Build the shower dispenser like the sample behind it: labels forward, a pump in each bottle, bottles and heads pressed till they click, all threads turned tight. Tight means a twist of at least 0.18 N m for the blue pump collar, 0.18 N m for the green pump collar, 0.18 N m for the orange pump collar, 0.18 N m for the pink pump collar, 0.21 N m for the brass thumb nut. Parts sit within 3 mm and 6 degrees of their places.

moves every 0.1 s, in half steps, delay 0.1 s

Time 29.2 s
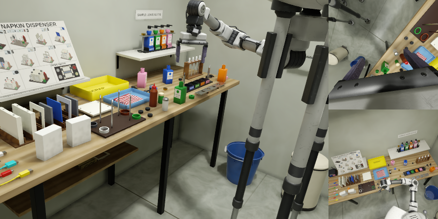C522 R533572581500600500402500480110e592548640

hold
B503499501
B510495502
B519490504
B529486506
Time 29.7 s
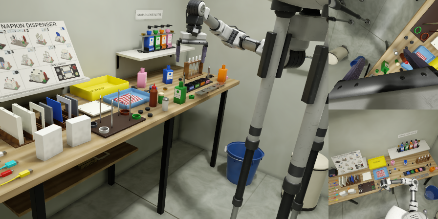C522 R534572585500600501402500479110e592548644

B538482509
B546478511
B553475512
B558472513
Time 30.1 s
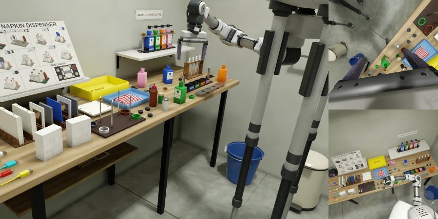C522 R536572598500600501403500477110e593548657

B561471513
B562470514
B562470514
B561471514
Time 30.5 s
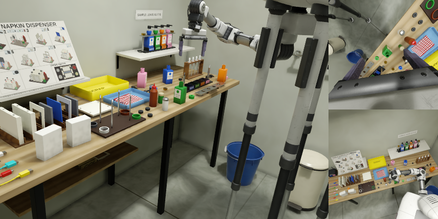C522 R539572625500600500404500472110e593548688

B558473513
B553475512
B547477511
B540481509
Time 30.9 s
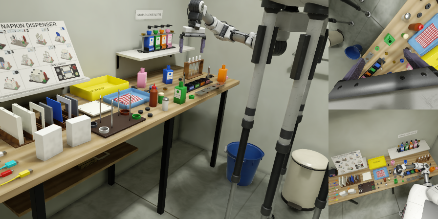C522 R540572644500600500405500469110e593548706

B532485507
B522489505
B512494503
hold
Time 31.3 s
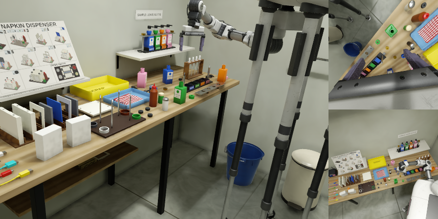C522 R541572655500600500405500468110e592548720

hold
hold
hold
hold
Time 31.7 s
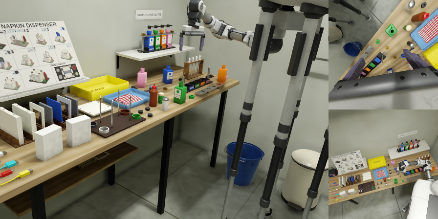C522 R541572655500600500405500467110e592548721

R500478500500498500460e504470501
R498462498500490500460e510442501
R497476492500464500460e516424500
R494506487500436500500e522422499
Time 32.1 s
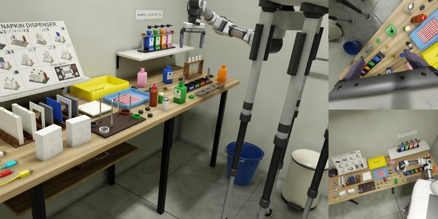C522 R541567655500600500408500462110e593542721

R490526486500422500460e523428497
R490536486498420500460e507466495
R490540486498420500462e490510497
R490542484500418502500
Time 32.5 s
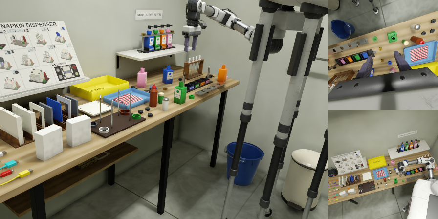C522 R539574651500600500448500415046e595531720

R490542484500418502500
R490540484500418500500
R490540486500420500500e483534494
R490542486500420500500e485532494
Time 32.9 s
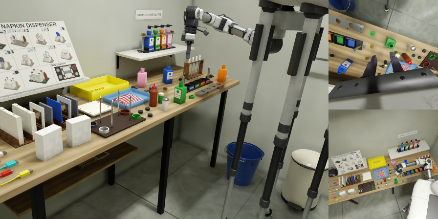C522 R537582649500600500497500400036e591538719

R492542487500420500500e485536494
R490540484500418500500e483536492
R490540484500418502500e487530492
R490540484500420502500e489526492
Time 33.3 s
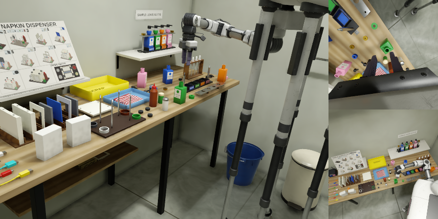C522 R535591645500600500560500420036e587547717

R492540487500420500500e489528492
R490540486500420500500e486526488
R490540486500422500500e487520490
R492540487500430500500
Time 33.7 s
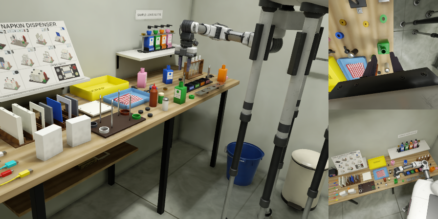C522 R533599642500600500591500459036e585551716

R495536491500450502500
R499532496500472502500
R498520498500488500500
R498508498500496500500
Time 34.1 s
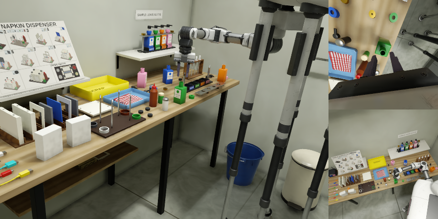C522 R532606641500600500599500490036e584555715

R500500500
hold
hold
hold
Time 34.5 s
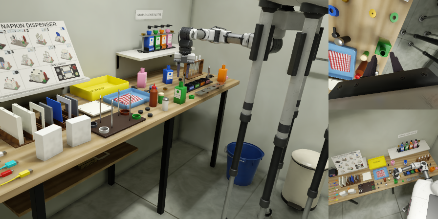C522 R532606641500600500600500491036e584556715

R498518498
R497538495
R496550497
R498552500
R500542500e502514500
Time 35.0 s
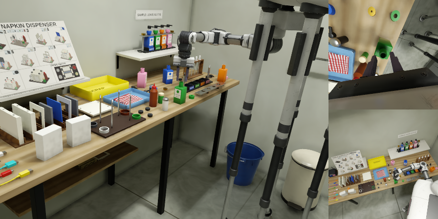C522 R531613640500600500600500491036e584559714

R500528500
R500512500
hold
hold
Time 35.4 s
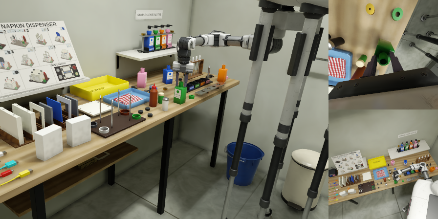C522 R531620640500600500600500491036e584562714

R500500500
R500500500500500500496
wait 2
R500500500500500500496
hold
